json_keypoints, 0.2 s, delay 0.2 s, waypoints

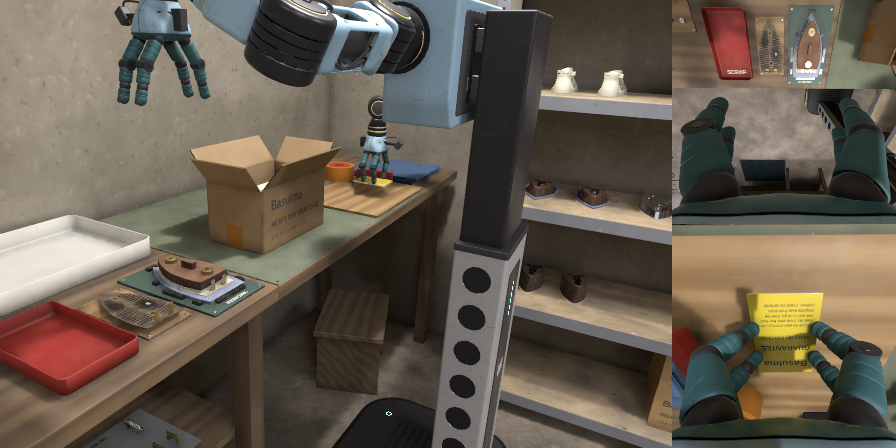R 367 -419 70, 1 0 -100, 0 100 0, 52, tips 18 -33 131, 19 35 131, -19 36 131, -19 -33 131. L 332 461 389, 0 0 -100, 0 -100 0, 112, tips 19 66 131, 19 -66 131, -19 -66 131, -19 66 131. Base. Camera -309 1059 472, 45 -83 -33, -87 -49 3
{"right": {"points": [365.9, -418.3, 189.7, 367.0, -454.6, 69.8, 366.7, -382.5, 69.7], "thumb": [18.5, -33.0, 130.7], "index": [18.6, 35.3, 131.1], "middle": [-18.6, 35.6, 130.8], "ring": [-18.6, -32.8, 130.8]}, "left": {"points": [332.2, 461.3, 509.4, 331.8, 395.2, 389.5, 331.9, 526.9, 389.3], "thumb": [18.6, 66.1, 131.1], "index": [18.6, -66.1, 131.0], "middle": [-18.6, -66.1, 131.0], "ring": [-18.6, 66.1, 131.0]}, "base": [0.0, 0.0, 0.000]}

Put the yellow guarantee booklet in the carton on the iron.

{"right": {"points": [367.5, -411.5, 253.7, 368.0, -440.1, 133.8, 368.3, -382.9, 133.7], "thumb": [18.5, -28.8, 130.2], "index": [18.6, 26.7, 130.1], "middle": [-18.6, 32.9, 130.3], "ring": [-18.6, -26.8, 130.0]}, "left": {"points": [331.7, 461.5, 509.3, 331.6, 395.5, 389.4, 331.6, 527.2, 389.3]}, "base": [-0.1, 0.7, 0.001]}
